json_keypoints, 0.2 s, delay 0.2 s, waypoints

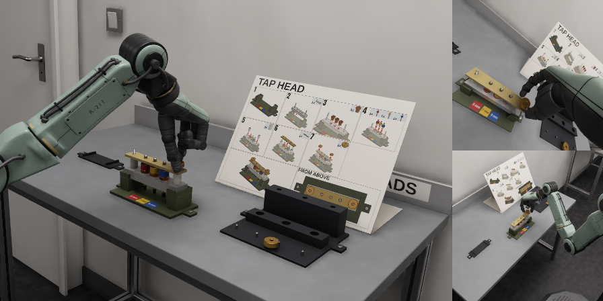R 591 -81 115, 0 1 -100, 99 11 0, 8, tips 3 37 149, 37 76 150, 8 54 84, -14 49 75. Camera -70 -858 453, 69 66 -29, 71 -71 6
{"arm": {"points": [591.2, -81.7, 235.2, 577.2, -82.5, 115.2, 605.3, -79.3, 115.2], "thumb": [2.9, 37.5, 148.9], "index": [36.8, 76.0, 150.1], "middle": [8.1, 53.8, 84.1], "ring": [-14.2, 49.3, 74.9]}}

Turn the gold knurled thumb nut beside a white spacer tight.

{"arm": {"points": [591.3, -82.5, 235.5, 581.4, -82.8, 115.5, 601.3, -80.7, 115.5], "thumb": [4.9, 47.5, 147.9], "index": [35.8, 67.0, 149.1], "middle": [8.1, 53.8, 83.4], "ring": [-14.2, 49.3, 75.0]}}
